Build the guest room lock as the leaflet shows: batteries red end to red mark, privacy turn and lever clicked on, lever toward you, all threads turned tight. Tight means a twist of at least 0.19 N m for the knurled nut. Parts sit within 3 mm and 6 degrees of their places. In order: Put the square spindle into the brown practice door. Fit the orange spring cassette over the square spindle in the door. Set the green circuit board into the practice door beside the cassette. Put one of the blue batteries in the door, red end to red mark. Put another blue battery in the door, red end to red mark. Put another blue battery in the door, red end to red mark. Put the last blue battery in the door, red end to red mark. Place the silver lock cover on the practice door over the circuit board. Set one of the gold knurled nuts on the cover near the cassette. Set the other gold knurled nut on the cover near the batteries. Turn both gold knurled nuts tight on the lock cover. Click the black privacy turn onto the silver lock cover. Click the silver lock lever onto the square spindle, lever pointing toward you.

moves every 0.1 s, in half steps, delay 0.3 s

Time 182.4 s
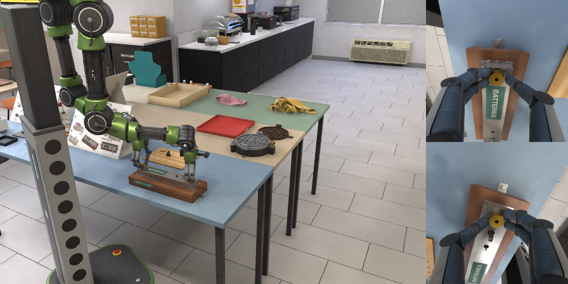C524 R475708614501600499498499400025t500478645i512520645m488519646e391630592 L415708650501600499542500591026t500523645i512480646m488479646e336630679

Rt500505500i500496500m500496500 L496498500501478503500t500495500i500505500m500506500
Rt500502499i500499500m500499499 Lt500496499i500503499m500503499
Rt500506498i500497499m500496499 L496498500t500492497i500506498m500506498
Rt500510496i500494498m500492497 Lt500492497i500506498m500505498
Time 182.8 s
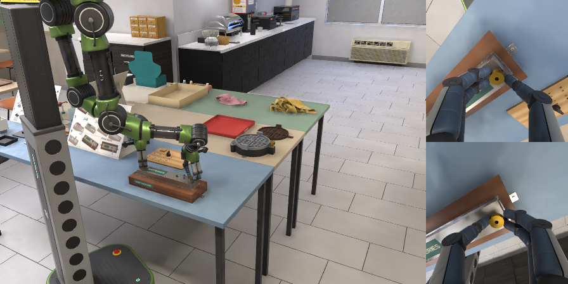C524 R476708614501600500562500421022t500479646i512519646m488518647e402630593 L415708650501600500475500597022t500520646i512481647m488481647e346629673

Rt500512495i500492497m500490496 Lt500492497i500506498m500506498
Lt500492497i500506498
R498498499t500512495i500493498m500491497 Lt500491497i500507498m500507498
hold
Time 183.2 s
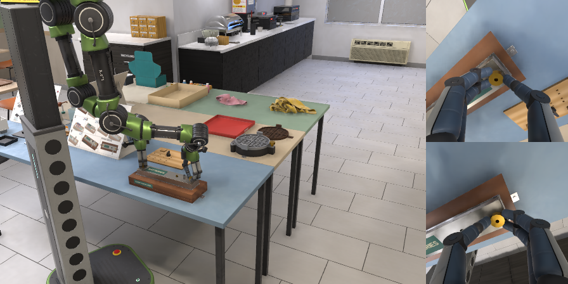C524 R475708615500600500563500423017t500482645i512516646m488516646e403630593 L415708650500600501473500596016t500517645i512484646m488484646e347628673

R498498499500518500500t500512496i500494498 L498498499500520500500
R498498499500564500500m500491497 L498498499500564500500m500507498
R500498500500608500500 L500498500500608500500t500490497
R501498498500638500500 L498498499500636500500t500489496i500507497
R501498498501648498500 L498498499500648500500t500488495i500508497m500508497
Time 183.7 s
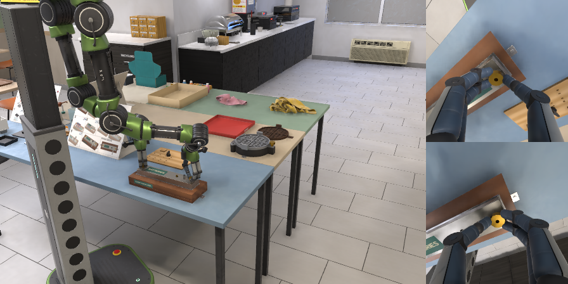C524 R475708615500600500562500421015t500483645i512514645m488515646e403630593 L415708650500600500475500597015t500517645i512484646m488485646e346628673

R501498498501650498500 L498498499501650498500
R501498498501646498500 L499498497501644498500
R499498497502632496500 L499498497501630498500
R499498497500618496500 L499498497499616497500
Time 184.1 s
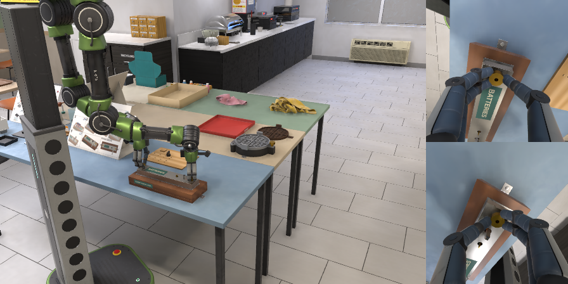C524 R475708615499600499497499400015t500482645i512514645m488515646e392630592 L415708650499600500544501590015t500517645i512485646m488485646e337630678

R499498497500592496500t500507498i500497499m500495499 L498498499499592497500t500493498i500504499m500505499
R500498500500556496500t500501500i500499500m500499500 Lt500499500i500501500m500501500
R498498499502508496500t500498500i500501500m500501500 L498498499499508497500t500502500i500499500m500499500
R498498499501460498500t500497500i500503500m500502500 L498498499498458499500t500503500i500497500m500498500
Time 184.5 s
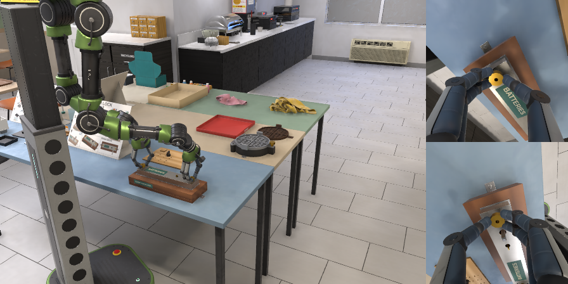C524 R475708614498600499426498433015t500483645i512514645m488515646e381628590 L415708650499600501595501531014t500517645i512485646m488485646e327630685

R500498500500424500500t500496500i500504500m500504500 L498500499498424499500t500503500i500496500m500496500
R500498500500396500500t500496500i500506500m500506500 L499500502500396500500t500505500i500494500m500493500
R499498502500376500500t500496500i500505501m500506500 L499500502501376498500t500505500i500494500
R499498502501360498500i500504501 L499498502501360498500t500504500i500496500
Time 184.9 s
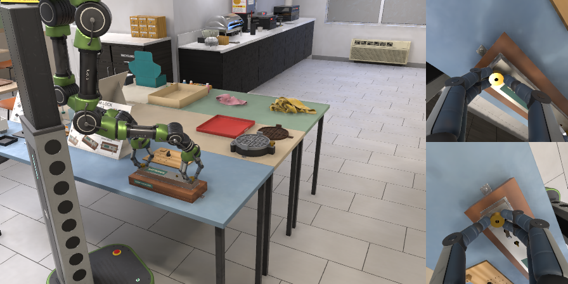C524 R475708614500600500417500444019t500480645i512515646m488516646e379628589 L415708649500600501599500517019t500519645i512484646m488484647e324629686

R499498502503352499500t500499500i500503501 L498498499503352499500t500501500
R500498500502350501500 L497498501502350501500
R498498499501350503500 L497498501501350503500
R497498501501376503500t500505500i500495500m500495500 L497498501501378503500t500495500i500505500m500505500
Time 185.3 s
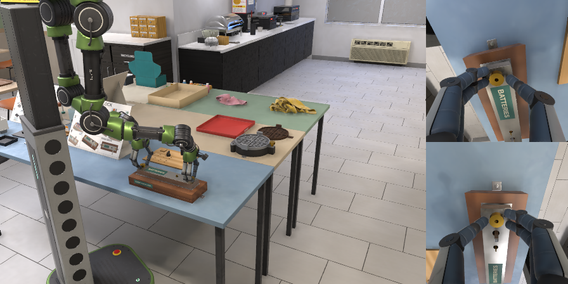C524 R475708614500600498470499405029t500476645i512521646m488522646e387629592 L415708650500600499566500575030t500525645i512477647m488478647e332630681

R497496501501424503500i500495500 L497498501501424503500
Ri500495500 Lt500495500i500505500m500505500
R496496500499492502500t500505500i500496500m500495500 L495498502501492503500t500495500i500505500m500505500
R496498500499526502500t500502499i500499499m500499499 L496498500500526500500t500498499i500502499m500502499
